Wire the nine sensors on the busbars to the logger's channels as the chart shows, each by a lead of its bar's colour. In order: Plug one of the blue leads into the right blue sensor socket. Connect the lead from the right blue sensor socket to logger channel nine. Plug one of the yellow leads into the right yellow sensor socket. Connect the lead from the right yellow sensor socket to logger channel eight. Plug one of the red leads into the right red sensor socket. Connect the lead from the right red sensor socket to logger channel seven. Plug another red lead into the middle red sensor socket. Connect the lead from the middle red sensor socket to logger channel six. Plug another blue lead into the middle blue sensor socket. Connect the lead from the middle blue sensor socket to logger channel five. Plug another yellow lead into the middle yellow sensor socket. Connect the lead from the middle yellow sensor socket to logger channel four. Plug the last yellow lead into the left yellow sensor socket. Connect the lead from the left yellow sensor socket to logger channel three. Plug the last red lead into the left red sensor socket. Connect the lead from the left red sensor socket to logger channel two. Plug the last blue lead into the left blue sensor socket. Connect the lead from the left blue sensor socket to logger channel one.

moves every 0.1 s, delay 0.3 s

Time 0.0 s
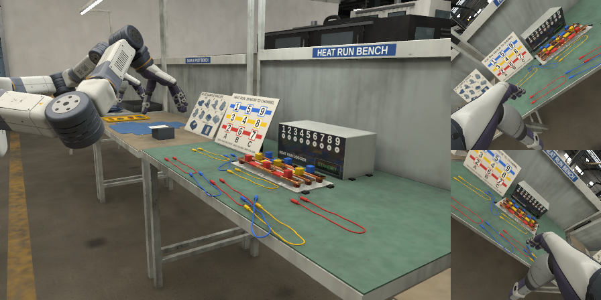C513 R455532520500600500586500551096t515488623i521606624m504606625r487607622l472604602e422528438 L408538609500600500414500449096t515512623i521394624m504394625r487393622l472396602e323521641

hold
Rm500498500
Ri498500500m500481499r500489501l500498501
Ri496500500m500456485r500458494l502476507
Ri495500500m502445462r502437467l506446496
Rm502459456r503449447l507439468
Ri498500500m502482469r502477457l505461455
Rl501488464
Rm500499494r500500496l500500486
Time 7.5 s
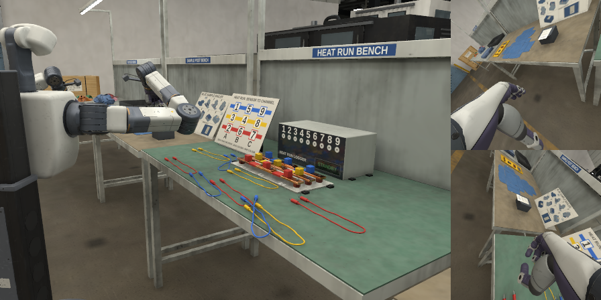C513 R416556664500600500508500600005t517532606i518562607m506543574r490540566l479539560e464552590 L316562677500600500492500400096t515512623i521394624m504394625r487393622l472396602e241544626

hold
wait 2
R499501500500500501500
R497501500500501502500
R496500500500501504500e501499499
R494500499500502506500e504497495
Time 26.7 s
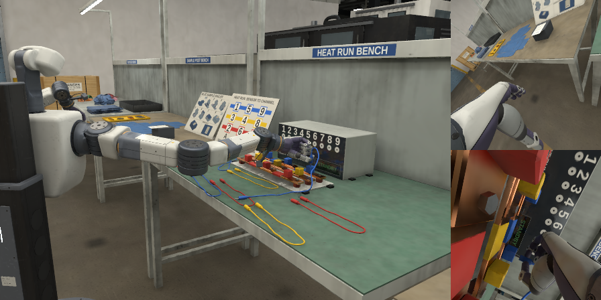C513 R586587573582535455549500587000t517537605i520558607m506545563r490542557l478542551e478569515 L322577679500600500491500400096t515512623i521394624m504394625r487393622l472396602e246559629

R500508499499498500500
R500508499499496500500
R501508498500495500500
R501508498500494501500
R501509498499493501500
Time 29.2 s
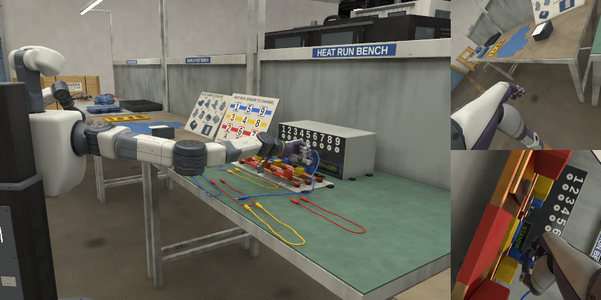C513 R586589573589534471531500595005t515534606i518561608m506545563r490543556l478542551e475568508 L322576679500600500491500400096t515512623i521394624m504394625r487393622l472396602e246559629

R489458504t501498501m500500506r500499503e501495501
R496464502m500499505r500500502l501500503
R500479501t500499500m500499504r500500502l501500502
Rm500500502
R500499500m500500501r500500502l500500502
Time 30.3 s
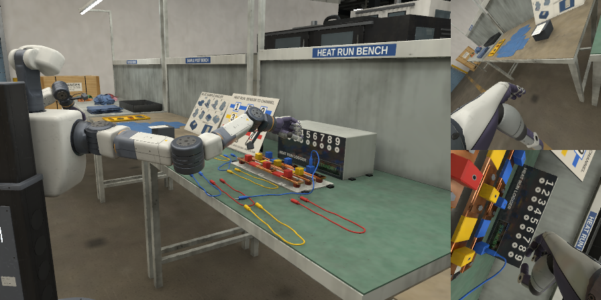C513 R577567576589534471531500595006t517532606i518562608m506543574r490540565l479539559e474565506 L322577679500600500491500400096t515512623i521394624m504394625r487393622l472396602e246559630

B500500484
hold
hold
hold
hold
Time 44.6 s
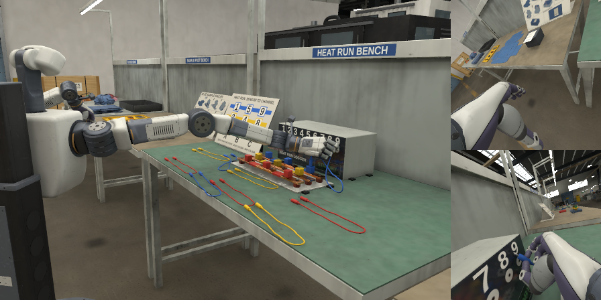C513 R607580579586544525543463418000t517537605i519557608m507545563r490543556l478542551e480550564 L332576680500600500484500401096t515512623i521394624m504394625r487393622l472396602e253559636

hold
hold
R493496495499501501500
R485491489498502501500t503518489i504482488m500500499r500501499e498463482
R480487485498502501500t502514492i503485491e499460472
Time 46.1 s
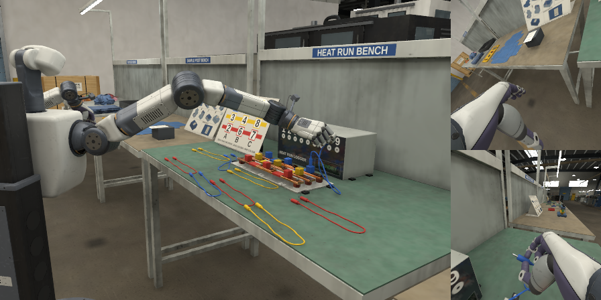C513 R591569543558579520558477421000t517536606i519557608m507545562r490543555l478542550e472519527 L332577680500600500484500401096t515512623i521394624m504394625r487393622l472396602e253559636

R497556482503480511500t501506497i501494496
R497552486502483507500
R498545489502487504500
R498536493501492502500i500493497
R499528497
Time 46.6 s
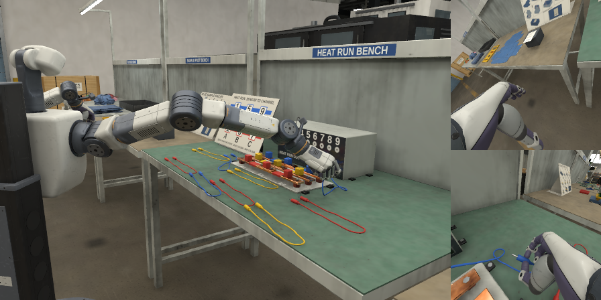C513 R587597531527588538583498445000t517536606i520557608m507545562r490543555l478542550e474536508 L332576680500600500484500401096t515512623i521394624m504394625r487393622l472396602e253559636

R500515499i500494497
Rt500505498m500500501r500500501l501500501
hold
R500503499t500506498
Ri501493496
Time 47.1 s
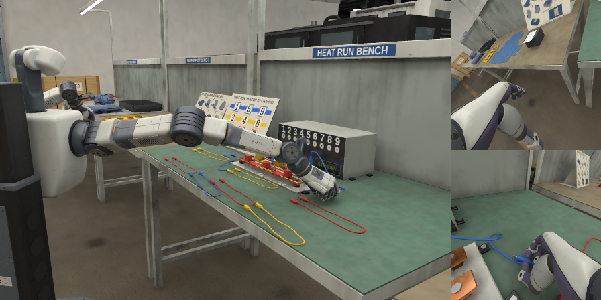C513 R587608530523588541587500451000t518536606i518557608m507545562r490543556l478542551e475544507 L332577680500600500484500401096t515512623i521394624m504394625r487393622l472396602e253559636

R500502499
R501489501499501500500
R501469503499502499500r499500499
R501449507499505495500t500505498i501495498
R501438513498508492500t500503498i501496498m500500501r500499500e490457511
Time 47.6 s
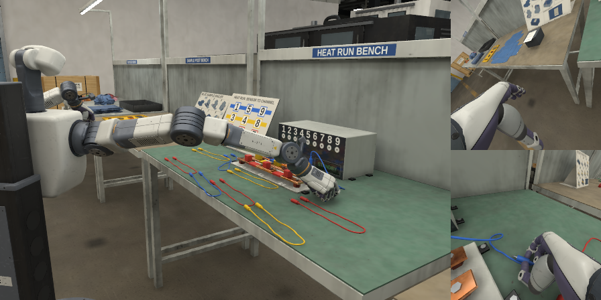C513 R587607530523588541587500451000t518536606i518557608m507545563r490543556l478542551e475543507 L332577680500600500484500401096t515512623i521394624m504394625r487393622l472396602e253559636

R502436521496511489500m500499502r500499502l501499502
R504440528496512488500t500503499m500499503r500499503
R506452539496513487500m500499503l501499502
R508466549496514487500r500499502
R510482556496513487500t501504498l500500501
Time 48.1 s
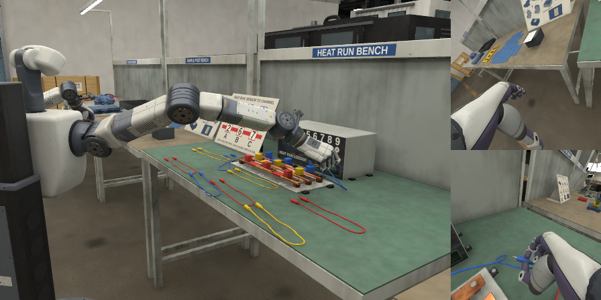C513 R588578537542585531577485439000t517535606i519557608m507544565r490542558l479541553e471523515 L332577680500600500484500401096t515512623i521394624m504394625r487393622l472396602e253559636

R511496557496512488500m500500501
R511506552497510490500t501505498e516526545
R511514539498508492500i501495498m500501500r500500499e516534533
R511518528499506493500t501506498i501495497m500501498r500501498l501501499e514536526
R512521521499505494500t501506497i501494497l500501498e511537527
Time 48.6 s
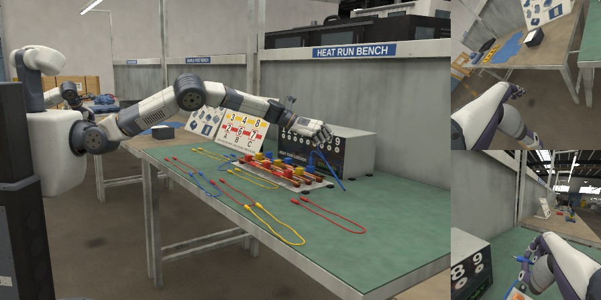C513 R594569564564576514557466426000t518535606i519557608m507544567r490541560l478540554e476524540 L332577680500600500484500401096t515512623i521394624m504394625r487393622l472396602e253559636

R512522516499504496500m500500497r500501498
R512524511499502498500t500503499i500496498m500500499
R508517506500501499500m500500501r500500501l501499501
Rm500500502r500499502
Rm500500502l501499502
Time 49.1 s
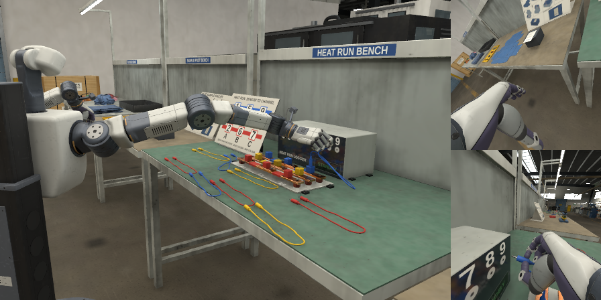C513 R600579574571570506547459422000t518536607i519557609m507544564r490542557l478541552e480542555 L332577680500600500484500401096t515512623i521394624m504394625r487393622l472396602e253559636

hold
hold
hold
hold
R500500500
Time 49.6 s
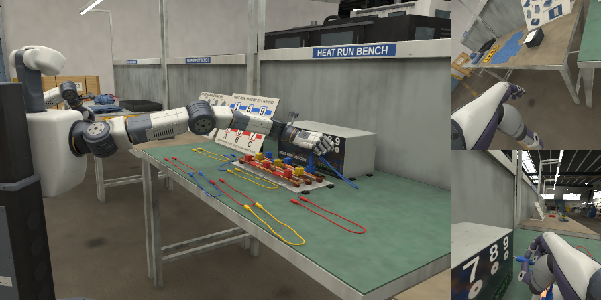C513 R601581574571570506547460421000t517535607i518557609m507544566r490541559l479540554e480544557 L332577680500600500484500401096t515512623i521394624m504394625r487393622l472396602e253559636

hold
R502501501501499499500
R505503501504498498500
R507505501507498497500
R508505501508498496500
R507504502506498497500
hold
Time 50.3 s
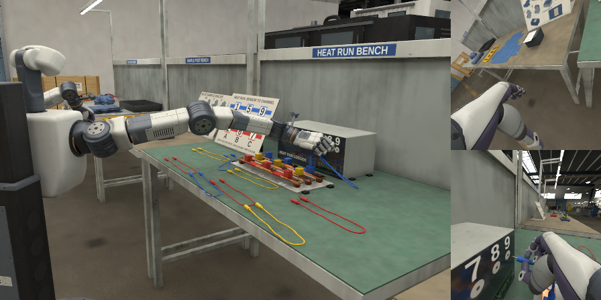C513 R602581575572569510547462421000t517535607i518557609m507544566r490541560l479540554e481546557 L332577680500600500484500401096t515512623i521394624m504394625r487393622l472396602e253559636

R501500501501500499500
hold
R500500500
hold
hold
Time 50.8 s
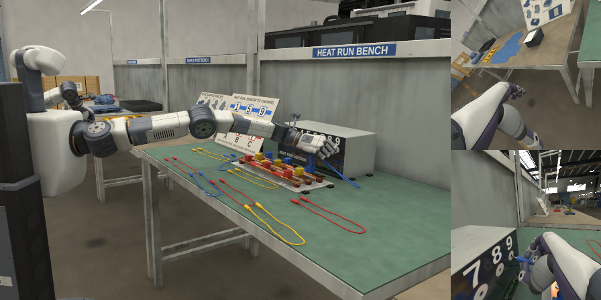C513 R604582576574565516547466419000t517535607i518557609m507544566r490541560l479540554e481548557 L332577680500600500484500401096t515512623i521394624m504394625r487393622l472396602e253559636

hold
R501499501
R502499502
R503499502
R502499501
R500498501
R500497502t501504498m500500501r500500501
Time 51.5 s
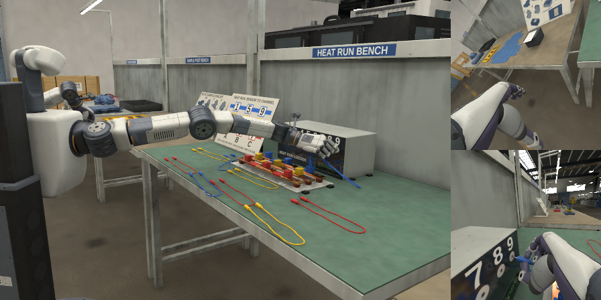C513 R605582576574565516547465419000t517535607i518557609m507544566r490541560l479540554e481550559 L332577680500600500484500401096t515512623i521394624m504394625r487393622l472396602e253559636

R500497502r499500500
R500497502
R500497501
Rt501505498i501495497m500500499r500500499l500500499
R500499501i501494497m500500498l500501499
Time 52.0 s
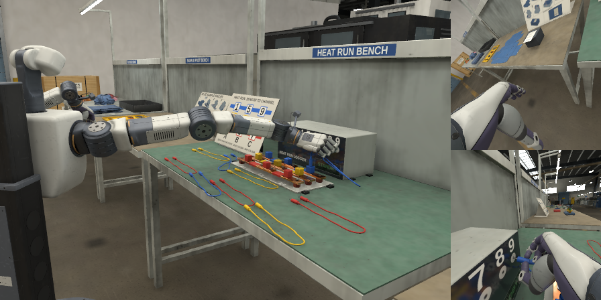C513 R605581577574565516547465419000t517535607i518557609m507544567r489541560l479540554e481549559 L332577680500600500484500401096t515512623i521394624m504394625r487393622l472396602e253559636

Rt501506497m500500497r500501498l500501498
Ri502493496r500501498
R500500500t501507497m500501498r500501498l500501498
Ri501493496r500501498
hold
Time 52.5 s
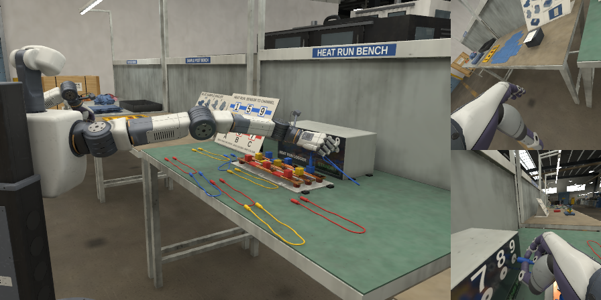C513 R605580577574565516547465419000t517535607i518557609m507544565r489542558l478541553e481549559 L332577680500600500484500401096t515512623i521394624m504394625r487393622l472396602e253559636

Rt501506497i501494496m500500499
Rt501504498i501495497m500499500
R501500500501499498500t501506497i501493496m500499502r500499502l501499502
R503500502504498494500t501510495i502490494
R504501504505497491500t502514492i503486491m500500501r500500501l501500500
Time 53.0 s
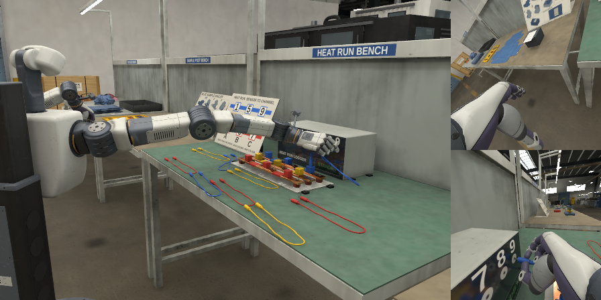C513 R605580577574565516547465419001t517535607i519557609m507545563r490543556l478542551e481549559 L332577680500600500484500401096t515512623i521394624m504394625r487393622l472396602e253559636

R505501505506496490500t503517490i504484489m500501499r500501499
R505502506506495491500t503519489i503482488
R505501505507496492500t504521487i505480486m500500498r500500499l500500499
R505500506508497495500t504523485i505478484m500500499r500500499
R505501506507498499500t505525483i506476481
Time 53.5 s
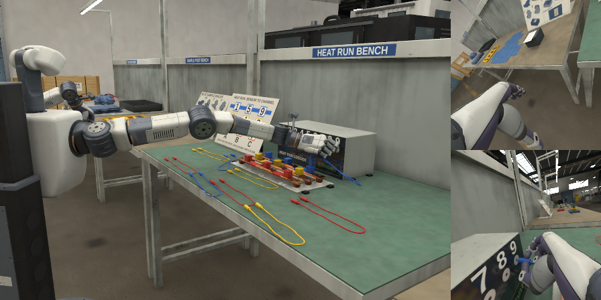C513 R607580578581553525547466419001t516536606i518557609m507545564r490543557l478542552e481548557 L332577680500600500484500401096t515512623i521394624m504394625r487393622l472396602e253559636

R504501505506499502500
R504501505506499504500
R504501505506499504500
R503500505506499503500
R503501505505500503500
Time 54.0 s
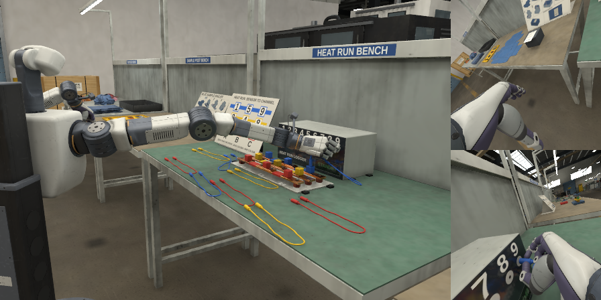C513 R608580579581548532548475416000t516536606i518557609m507545563r490543556l478541551e481550556 L332576680500600500484500401096t515512623i521394624m504394625r487393622l472396602e253559636

R503501505504500503500
R503501506503499502500
hold
hold
R503502505501499500500
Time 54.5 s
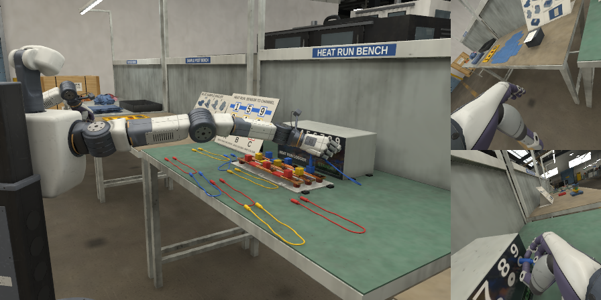C513 R608580579579550536549484414000t515536606i518558609m507545563r490543556l478541551e482551556 L332576680500600500484500401096t515512623i521394624m504394625r487393622l472396602e253559636

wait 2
R500502501500500500500t505523485i505478483m500500501r500500501
R498501500t504513493i503488491m500499505r500500503l501498502
R498501501500499500500t502500499i500500497m500498508r500498507l501498505
Rt502496500i500505498m500500506r500497508l501498508
Rt502494501m499501506r500498508
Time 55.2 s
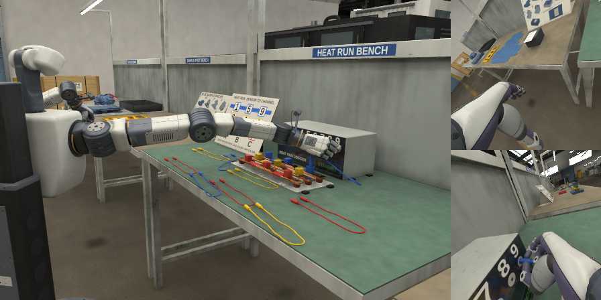C513 R608580579579549537549485414000t515536606i518557609m507545563r490543556l478541551e482549554 L332576680500600500484500401096t515512623i521394624m504394625r487393622l472396602e253559636

R500499500t501495501i500504500m499501506r500499507
R496493498t500498500i499501500m499500508
R492486497m500500507l500500501e497478482
R488479496i500499500m500500503e497473481
R487468496m500500499r500500499
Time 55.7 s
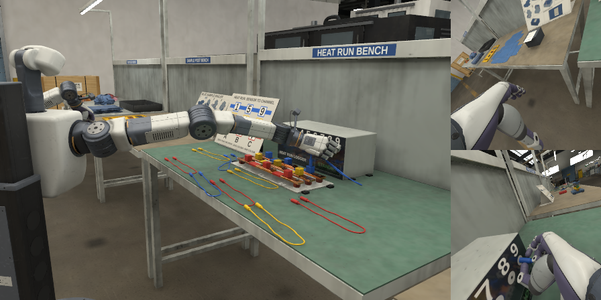C513 R607579579579549537550485415007t518531607i518563607m506544572r490540566l479539559e482546551 L332577680500600500484500401096t515512623i521394624m504394625r487393622l472396602e253559636

R487458495
R491455496m500500498r500500498
R496458498
R499465500m500500499
R500473500
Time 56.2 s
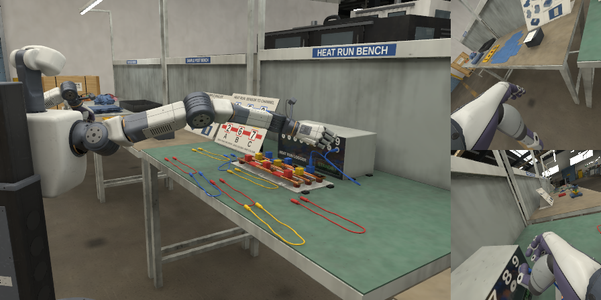C513 R601564577579549537550485415007t518531606i518562608m506543576r490540567l479539560e479532541 L332577680500600500484500401096t515512623i521394624m504394625r487393622l472396602e253559636

R500485500
R500494500
hold
hold
hold
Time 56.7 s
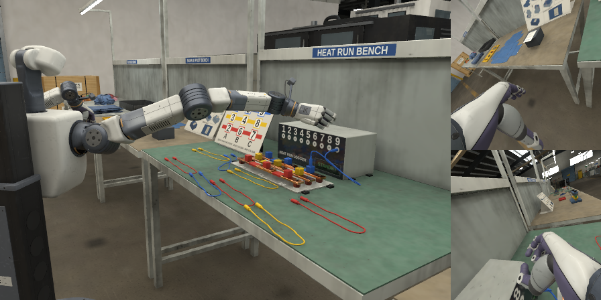C513 R601550577579549537550485415007t518531606i518562608m506543575r490540566l479539560e478529541 L332577680500600500484500401096t515512623i521394624m504394625r487393622l472396602e253559636

R500501502
R500502505500499501500e502505500
R500504508500498501500e504511497
R500504508e504515494
R500502505499499500500e506518493
Re505520491
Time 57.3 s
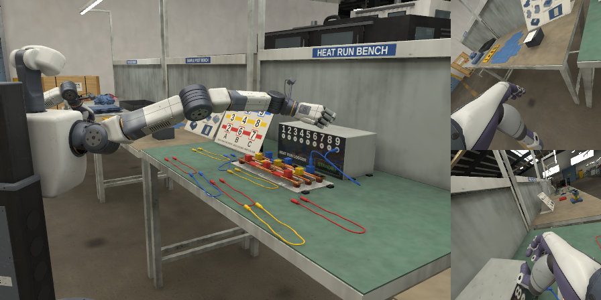C513 R600551579578550538551485415007t518531606i518562608m506543575r490540566l479539560e479531541 L332577680500600500484500401096t515512623i521394624m504394625r487393622l472396602e253559636

R500498497500500499500e505519490
R501497494501501499500e504518492
R501497492501502499500e503514494
R501499493501502500500e502511496
R501499496e501506498
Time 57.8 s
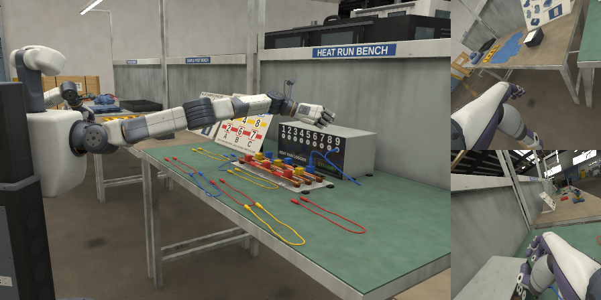C513 R600550579578550538551485416007t518531606i518562608m506543575r490540566l479539560e481540537 L332577680500600500484500401096t515512623i521394624m504394625r487393622l472396602e253559636

hold
hold
R500500500
hold
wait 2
R499498500
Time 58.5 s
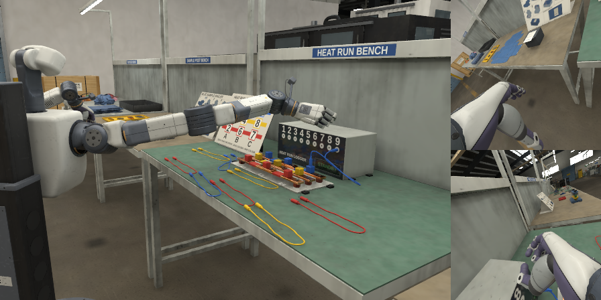C513 R601550577578550537550485415007t518531606i518562608m506543575r490540566l479539560e482543536 L332577680500600500484500401096t515512623i521394624m504394625r487393622l472396602e253559636

R498495500499500500500
R497492501499499501500
R496489501498498502500
R494486501498498502500
R493484500498498503500e497489497
R492482499497498503500e496487496
R490479496496497504500e497487494
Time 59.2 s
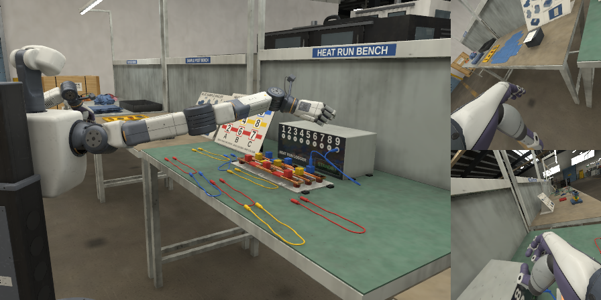C513 R599546577577552538552484416007t518531606i518562608m506543575r490540566l479539560e482542535 L332577680500600500484500401096t515512623i521394624m504394625r487393622l472396602e253559636

R488477495496497504500e497489492
R487475493496496505500e496488491
R486474490496496505500e494486489
R485474487495495506500e493486487
R483473483495494506500e493486484
